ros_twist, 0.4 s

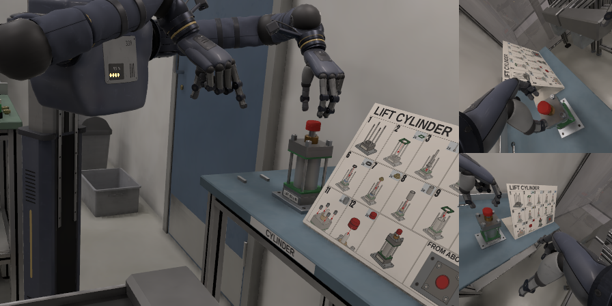R 468 -109 254, 1 26 -97, 100 -5 0, 72, tips 15 -12 123, 15 106 124, 6 44 74, -10 40 66, -21 39 60. L 598 113 229, -1 -1 -100, -83 56 0, 54, tips 15 -12 124, 24 -81 125, 6 -80 125, -10 -40 66, -21 -39 60. Base. Camera 985 -1028 427, -45 86 -26, 87 48 9

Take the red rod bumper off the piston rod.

right_twist: {linear: {x: 0.000, y: 0.000, z: 0.000}, angular: {x: 0.00, y: 0.00, z: 0.00}}
right_gripper: {position: 0.072}
right_thumb: {thumb_x: 0.000, thumb_y: 0.000, thumb_z: 0.000}
right_index: {index_x: 0.000, index_y: 0.000, index_z: 0.000}
right_middle: {middle_x: 0.000, middle_y: 0.000, middle_z: 0.000}
right_ring: {ring_x: 0.000, ring_y: 0.000, ring_z: 0.000}
right_little: {little_x: 0.000, little_y: 0.000, little_z: 0.000}
left_twist: {linear: {x: 0.004, y: -0.003, z: -0.003}, angular: {x: 0.01, y: -0.01, z: 0.03}}
left_gripper: {position: 0.039}
left_thumb: {thumb_x: 0.000, thumb_y: -0.015, thumb_z: -0.001}
left_index: {index_x: -0.001, index_y: 0.009, index_z: -0.001}
left_middle: {middle_x: 0.000, middle_y: 0.007, middle_z: -0.001}
left_ring: {ring_x: 0.000, ring_y: 0.000, ring_z: -0.002}
left_little: {little_x: 0.001, little_y: -0.001, little_z: -0.003}
cmd_vel: {linear: {x: 0.000, y: 0.000}, angular: {z: 0.000}}
